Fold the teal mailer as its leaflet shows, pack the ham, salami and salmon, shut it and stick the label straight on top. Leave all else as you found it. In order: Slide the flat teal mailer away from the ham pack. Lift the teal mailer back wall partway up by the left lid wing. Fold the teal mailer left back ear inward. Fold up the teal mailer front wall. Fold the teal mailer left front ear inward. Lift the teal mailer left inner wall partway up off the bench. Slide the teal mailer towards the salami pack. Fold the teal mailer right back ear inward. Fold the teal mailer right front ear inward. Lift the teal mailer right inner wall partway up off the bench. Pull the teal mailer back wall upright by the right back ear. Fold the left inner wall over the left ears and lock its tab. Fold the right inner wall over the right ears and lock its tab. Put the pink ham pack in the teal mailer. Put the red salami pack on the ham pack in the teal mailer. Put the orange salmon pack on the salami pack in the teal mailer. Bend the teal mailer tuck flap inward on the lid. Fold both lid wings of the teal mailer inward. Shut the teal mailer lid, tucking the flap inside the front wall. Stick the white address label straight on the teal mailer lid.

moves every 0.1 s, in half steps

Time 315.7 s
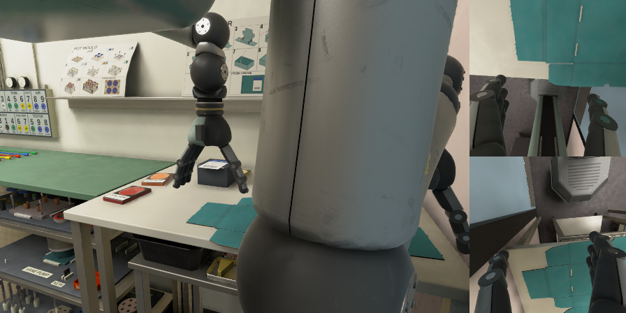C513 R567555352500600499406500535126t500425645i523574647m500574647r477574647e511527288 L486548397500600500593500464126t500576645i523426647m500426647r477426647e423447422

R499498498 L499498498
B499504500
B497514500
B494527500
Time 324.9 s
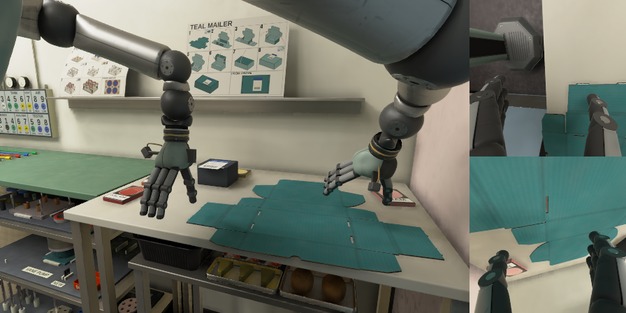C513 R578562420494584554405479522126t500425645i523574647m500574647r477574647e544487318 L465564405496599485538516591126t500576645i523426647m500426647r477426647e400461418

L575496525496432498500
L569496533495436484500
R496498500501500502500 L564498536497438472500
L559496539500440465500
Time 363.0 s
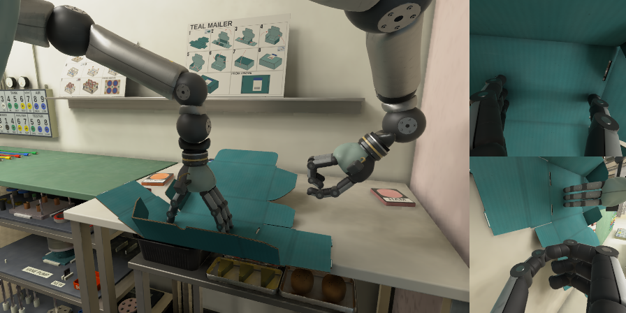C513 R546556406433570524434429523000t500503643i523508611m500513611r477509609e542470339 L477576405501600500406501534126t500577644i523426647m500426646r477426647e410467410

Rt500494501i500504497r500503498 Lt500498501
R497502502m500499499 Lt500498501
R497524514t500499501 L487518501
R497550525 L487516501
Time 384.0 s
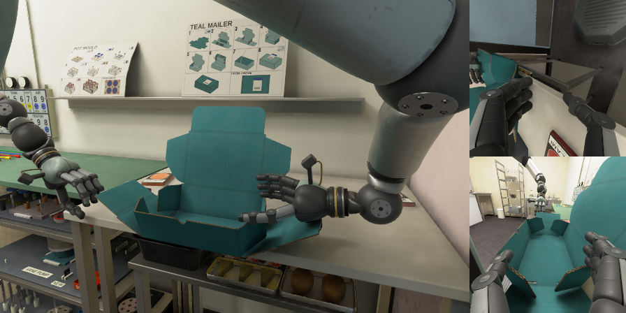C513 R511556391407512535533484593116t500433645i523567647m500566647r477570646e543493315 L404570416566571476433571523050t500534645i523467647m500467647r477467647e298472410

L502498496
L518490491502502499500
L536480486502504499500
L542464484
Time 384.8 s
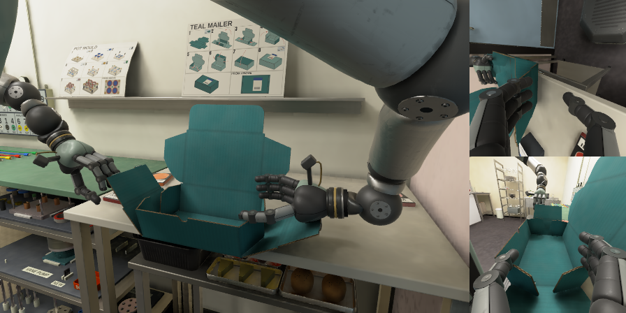C513 R511556391408512537535483592092t500446646i523556648m500556648r477561646e542494314 L418557413566571476434571525050t500534645i523467647m500467647r477467647e304470415

R496508498m500488501 L547478512
R495508499500500500500t500517498i500491500m500491500r500485501 L542484515
R493508500t500512497i500492499m500493499r500486500 L542484515
Rt500510496i500492498m500492498r500485499 L539488514
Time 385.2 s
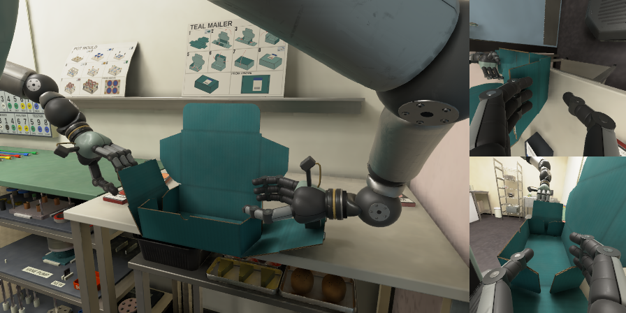C513 R510557391408512537535481592056t500469646i523543648m500542648r477550648e542495313 L428553416566571476434571525050t500534645i523467647m500467647r477467647e312469420

R493508497497500499500t500515494i500485497m500485497r500477497 L535494512
R492510498t500515495i500482497m500482497r500474497 L533496513500500500500
R492512498t500505499i500490499m500491499r500482499 L532496511
R493512497498500501500t500495502i500499500m500499500r500491499 L533494513
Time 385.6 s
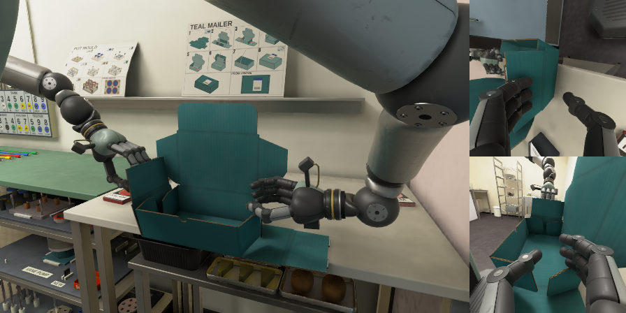C513 R510557392408512538535480591026t500482641i523526645m500526645r477536646e542495313 L436552419566571475434571525050t500534645i523467647m500467647r477467647e319469424

R492516495t500489503i500505501m500505501r500495500 L536496509
R492518495497498499500t500488503i500506501m500506501r500497500 L550498498501500506500
R491522496t500488503i500505501m500505501 L562502486504500511500e578494525
R492528495497500499500t500488502i500504500r500499500 L558506488508500516500e584484524
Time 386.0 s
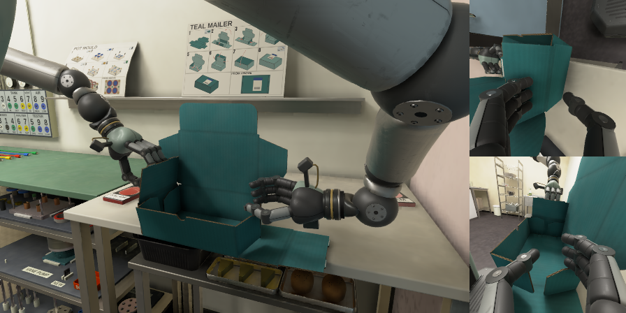C513 R510557392408512537534477591037t500477643i523531646m500532646r477534646e542495315 L447552419563574476431568526050t500534645i523468646m500467647r477467647e331469428

R491532493t500488502m500503500 L546508496508498521500
R491532493496500500500i500502500r500501501 L536508502509498523500
Rt500488502 L529508506509500523500
R491530493i500501500 L517504506506500517500i500496501
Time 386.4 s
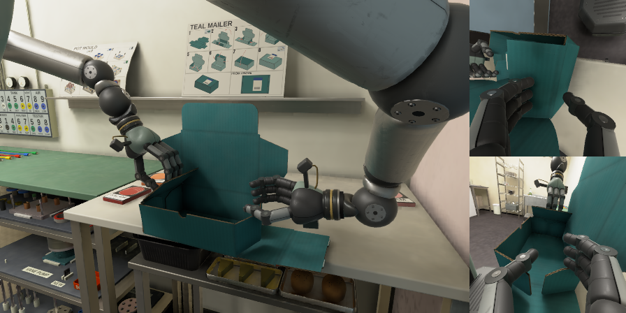C513 R510558393408512537534475591042t500475643i523534646m500534646r477534646e542495315 L454554418551584481422554530050t500534645i523469646m500467647r477467647e347465431

Rt500489501i500501500m500501500r500501500
Rt500490501 Li500495501
hold
hold
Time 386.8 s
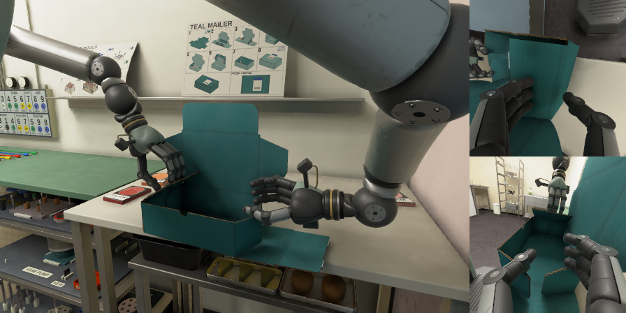C513 R510558393408512537534475591045t500472644i523535646m500535646r477534646e542495315 L455554419548586482420551530050t500534645i523468646m500467647r477467647e350464431

Ri500501500 Li500496501
Li500496501
hold
hold
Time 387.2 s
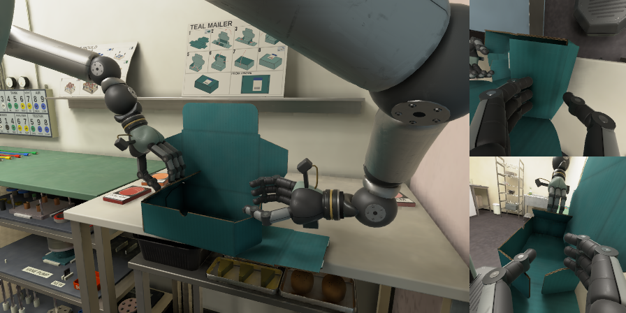C513 R510558393408512537534475591045t500472644i523535646m500535646r477534646e542495315 L455554419548586482420551530050t500534645i523467647m500467647r477467647e350464431

L503502501
L509504504507504503500
L517506506511508507500
L521508508513510511500
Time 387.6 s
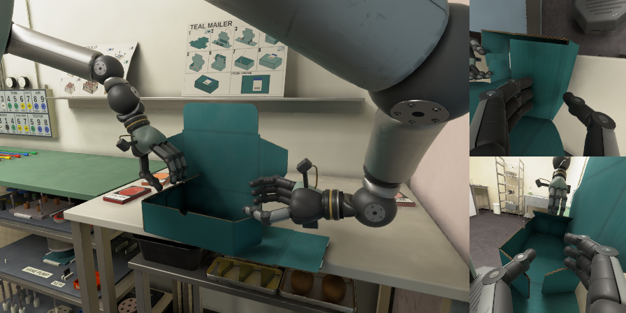C513 R509558393408512537534475591046t500472644i523535646m500535646r477534646e542495315 L456554419546587483420549533050t500534645i523467647m500467647r477467647e354463431

L521510508514508512500t500502500i500495500m500498500r500498500
L516512504512504512500t500503500i500494500m500497500r500497500
L510514501510500513500t500503500i500494500r500497500
L508516498507498515500i500496500
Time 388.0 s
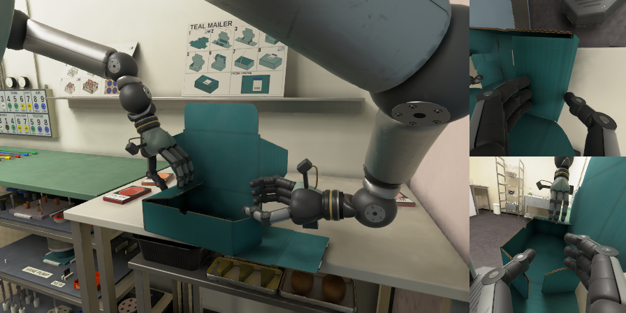C513 R509558392408512537534475591046t500471644i523535646m500535646r477534646e541495315 L460557420537592490417538542054t500536645i523462647m500465647r477465647e364461431

L508518498507498515500t500502500
L507518496507500515500i500499500m500499500r500499500
L503518498507500512500
L503520498506498510500i500502500m500499500
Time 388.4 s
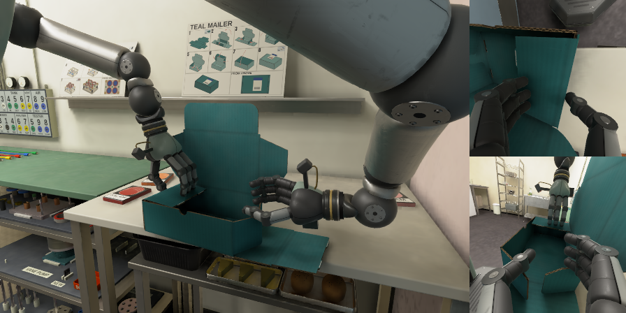C513 R509558392408512537534475591046t500471644i523535646m500535646r477534646e541495315 L461560420528596494414528543056t500538645i523460647m500464647r477464647e373460429

L503520501504498511500m500502500r500502500
L501520502503500510500i500505500m500504500r500504500e530500491
L497520502504500507500i500505500e522500494
L495520503504500507500i500505500m500499500
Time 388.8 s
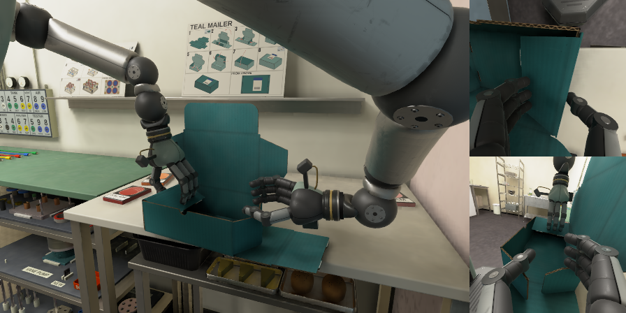C513 R509558392408511537534475591046t500471644i523535646m500535646r477534646e542496315 L461565420521598498412520543055t500538645i523464647m500466647r477467647e379461428

L495520503501500506500t500495500i500502500m500502500r500502500
L493520504500498504500t500494500i500502500m500503500r500502500
L495514503502500503500t500494500i500502500r500503500
L495512503t500495500i500503500m500504500r500504500
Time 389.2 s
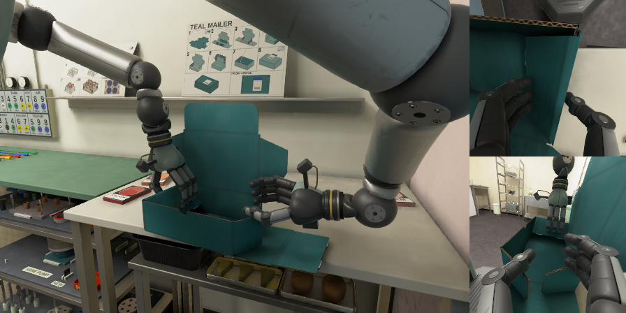C513 R509558392408511537534475591047t500471644i523535646m500535646r477534646e541495315 L460568420518598499411517543050t500534645i523466647m500467646r477468647e381462427

L495510503501500502500t500495499i500504499m500504499
L493510504t500495499m500505500r500504500
L493510504t500496499i500504500r500504500
L491510505t500497500i500503500m500504500r500504500
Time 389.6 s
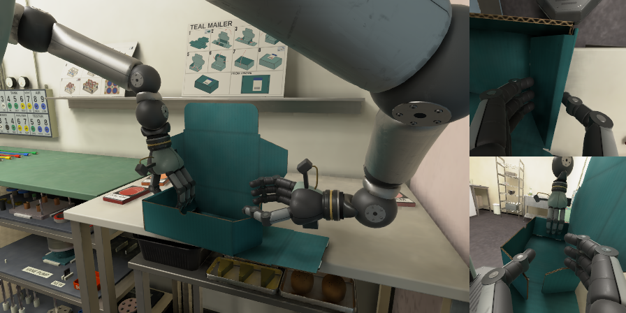C513 R509558392408511537534475591047t500471644i523535646m500535646r477534646e541495315 L459570421518598499411516543040t500529644i523470646m500471646r477472646e380463427

L487510505t500497500i500503500m500504500r500504500
L485510507t500497500i500503500m500504500r500504500
L487508505t500497500i500503500m500504500r500505500
Lt500496499i500503500m500505499r500506499
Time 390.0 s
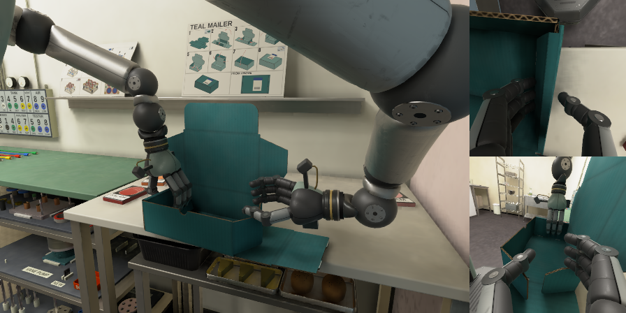C513 R509558392408511537534475591047t500471644i523535646m500535646r477534646e541495315 L457571422518598500411516543034t500526644i523473646m500474647r477474647e379464428

L497502502t500495499i500504500m500505499r500506499
Lt500494499i500504500m500506499r500507499
L500500500t500494499i500504499m500506499
L500498500499500498500t500494499i500504499m500506499r500507499
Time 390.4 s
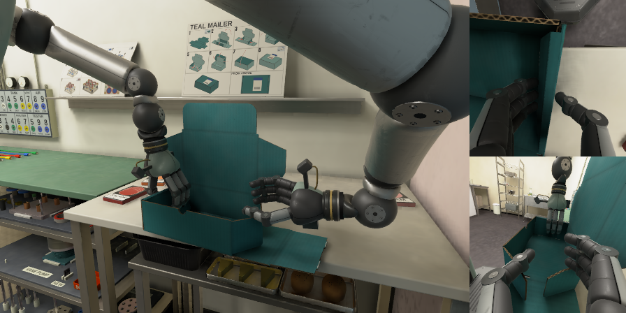C513 R510558393408511537534474591047t500470644i523535646m500535646r477536646e541495315 L456572422517598499411516543024t500520643i523477646m500478646r477478646e378464428

Lt500494499i500505500m500506499r500507499
L500500500t500493498i500505500m500506499r500507499
Lt500492497i500505499m500507498r500508498
Lt500491497i500505499m500508498r500509498
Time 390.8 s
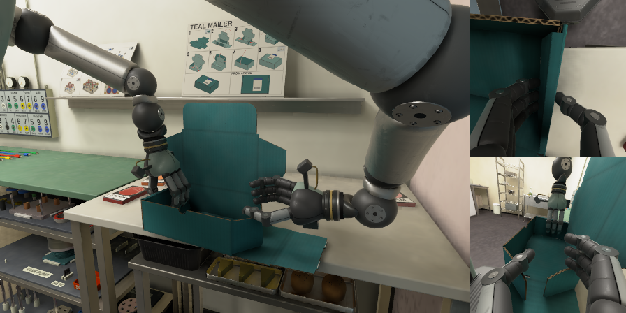C513 R510558393408511537534474591047t500470644i523535646m500535646r477536646e541495315 L456571422518598499411517543021t500519643i523480646m500480646r477480647e378464428

Lt500489496
Li500505498
Lt500487495i500505498m500507498r500509497
Lm500508498
Lt500486495i500506499
hold
L498502501t500484494i500507498m500509497r500510497
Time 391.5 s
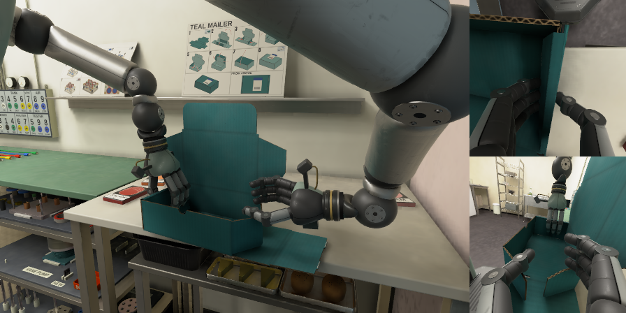C513 R510558393408512537534474591047t500470644i523535646m500535646r477536646e541495315 L456571422518598499411517543019t500519643i523482646m500482646r477482646e378464428

hold
Lt500482493i500508498m500510497r500512497
hold
L500502500t500481492i500509497m500511496r500513496
L498502501497500495500
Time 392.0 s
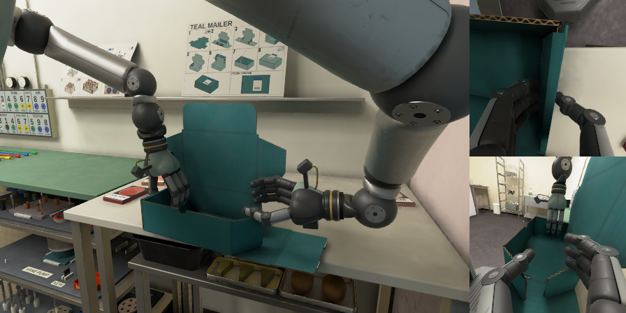C513 R510558392408512537534474591047t500470644i523535646m500535646r477536646e541495315 L456571422518598499411517543019t500518644i523482646m500482646r477482647e378464428

L498500501493500485500t500479491i500510497m500512496r500514495
L497498502490502480500
L497496502489502478500t500479490i500510496m500513496r500514495
L500496500488502477500
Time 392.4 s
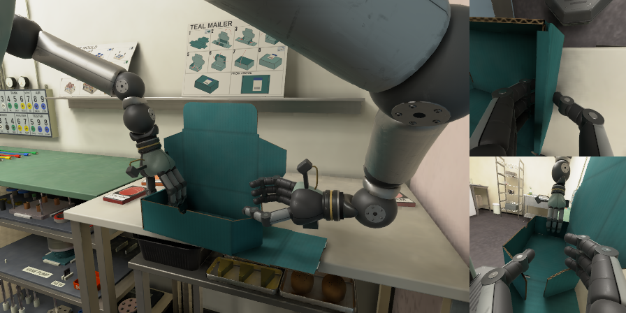C513 R510558393408512538534474591047t500470644i523535646m500535646r477536646e542495315 L455571422530595493415530542013t500515643i523485645m500485646r477484646e367466430

L502496499490502476500t500479490i500510496m500513496r500515495e445514505
L502496499491502482500
L503496498496500489500
Li500506498
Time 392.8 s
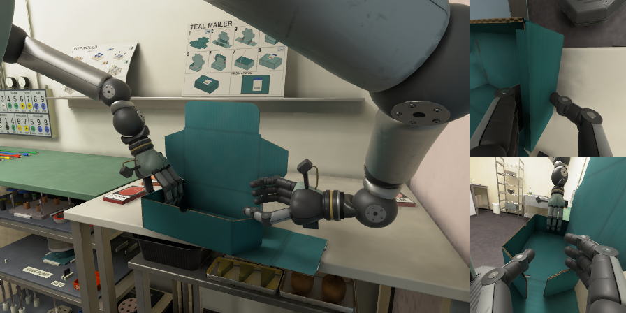C513 R510558392408512538534474590047t500470644i523535646m500535646r477536646e542495315 L455570423542590488419543541005t500511641i523489644m500489645r477488646e358469431

Lr500512495
Lm500509496
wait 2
L507498496498502497500
L507496496497502495500
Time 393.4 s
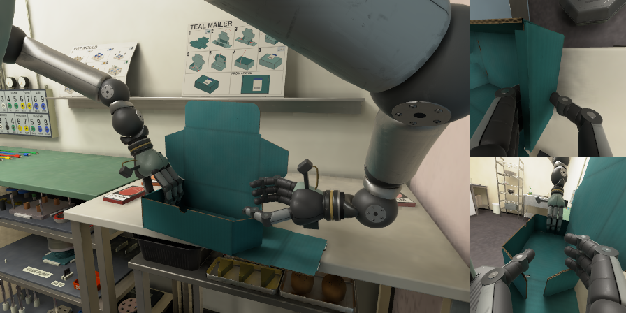C513 R510558392408512538534474590047t500470644i523535646m500535646r477536646e542495315 L455570422542590488420543541005t500511641i523489644m500489645r477488646e358469431

L507494496497500495500
L507494496497500495500
L507496496497500495500
L507496496497500495500
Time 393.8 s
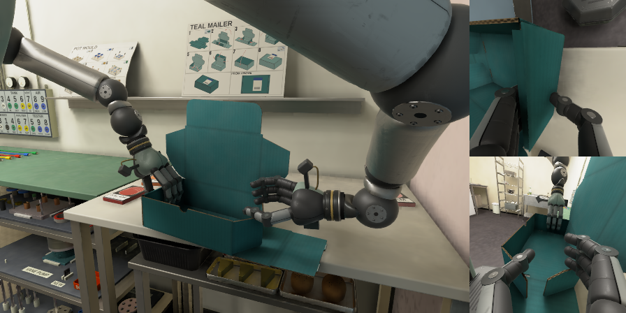C513 R510558392408512538534474590047t500470644i523535646m500535646r477536646e542495315 L455569422545588486421546540005t500511641i523489644m500489645r477488646e356469431

L507496496
hold
hold
R489500493
